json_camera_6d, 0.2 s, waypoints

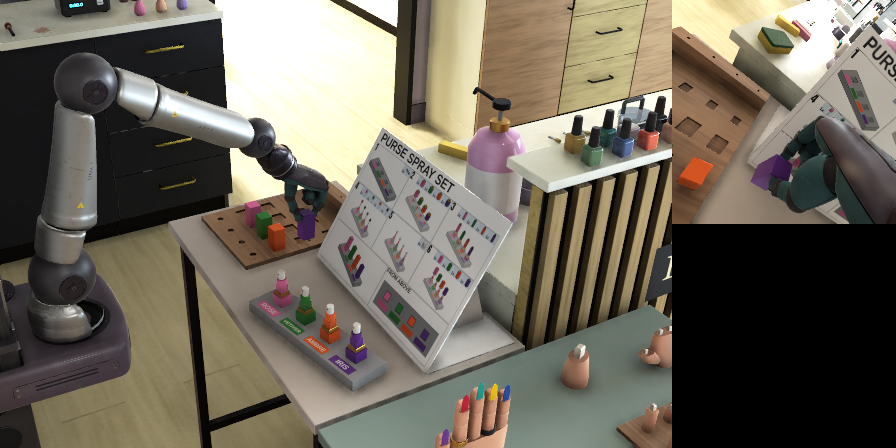R -63 -22 1796, -1 86 51, 87 -25 43, 10, tips 15 30 124, 15 65 125, 7 44 63, -10 42 57, -22 41 52. Base. Camera 1033, 1 -86 -51
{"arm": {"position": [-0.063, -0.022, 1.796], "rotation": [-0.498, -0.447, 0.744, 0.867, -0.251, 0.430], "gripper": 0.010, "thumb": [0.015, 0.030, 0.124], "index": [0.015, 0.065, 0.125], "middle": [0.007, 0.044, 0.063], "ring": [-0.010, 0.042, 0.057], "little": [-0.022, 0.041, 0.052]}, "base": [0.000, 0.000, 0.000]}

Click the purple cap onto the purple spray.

{"arm": {"position": [-0.043, 0.002, 1.733], "rotation": [-0.513, -0.441, 0.737, 0.859, -0.258, 0.443], "gripper": 0.000, "thumb": [0.020, 0.068, 0.105], "index": [0.023, 0.027, 0.105], "middle": [0.007, 0.044, 0.063], "ring": [-0.011, 0.042, 0.056], "little": [-0.022, 0.042, 0.051]}, "base": [0.000, 0.000, 0.000]}
